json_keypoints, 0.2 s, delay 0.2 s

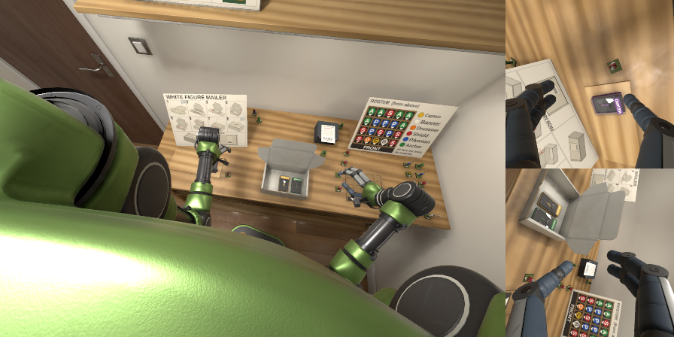R 459 -221 295, 51 66 -56, 39 40 83, 50, tips 0 -34 146, 12 33 146, -12 33 147. L 412 323 130, 35 -8 -93, -92 16 -36, 100, tips 0 59 145, 12 -59 146, -12 -58 147. Base. Head 22 67. Camera 86 22 999, 36 15 -92, 37 -93 0
{"right": {"points": [398.1, -299.4, 362.0, 445.8, -234.8, 266.3, 472.8, -206.7, 324.0], "thumb": [0.0, -33.6, 145.6], "index": [11.5, 33.1, 146.4], "middle": [-11.5, 33.2, 146.5]}, "left": {"points": [369.7, 333.3, 241.8, 356.2, 333.1, 108.3, 467.0, 313.7, 151.4], "thumb": [0.0, 59.3, 145.4], "index": [11.5, -58.6, 146.4], "middle": [-11.5, -58.0, 146.6]}, "base": [0.0, 0.0, 0.000], "head": [0.384, 1.168]}

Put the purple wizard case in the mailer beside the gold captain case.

{"right": {"points": [398.0, -299.0, 362.2, 445.7, -234.5, 266.2, 472.8, -206.2, 324.3], "thumb": [0.0, -33.8, 145.6], "index": [11.5, 33.4, 146.4], "middle": [-11.5, 33.5, 146.5]}, "left": {"points": [371.0, 384.8, 210.2, 344.3, 377.6, 78.6, 457.5, 408.0, 109.9], "thumb": [0.0, 59.9, 145.4], "index": [11.5, -59.3, 146.3], "middle": [-11.5, -58.3, 146.5]}, "base": [0.0, 0.2, 0.000]}
